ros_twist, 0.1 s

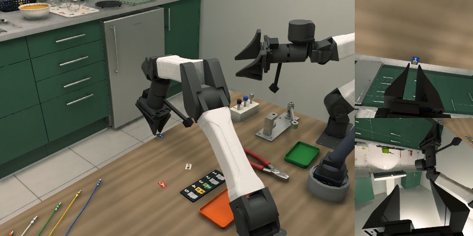R 359 -145 216, 85 51 -9, -51 79 -33, 75. L 531 61 12, 35 -4 -93, 14 99 1, 21. Camera -110 805 630, 52 -69 -50, -80 -60 0

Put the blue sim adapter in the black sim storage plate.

right_twist: {linear: {x: 0.000, y: 0.000, z: 0.000}, angular: {x: 0.00, y: 0.00, z: 0.00}}
right_gripper: {position: 0.075}
left_twist: {linear: {x: 0.000, y: 0.000, z: 0.000}, angular: {x: 0.00, y: 0.00, z: 0.00}}
left_gripper: {position: 0.015}
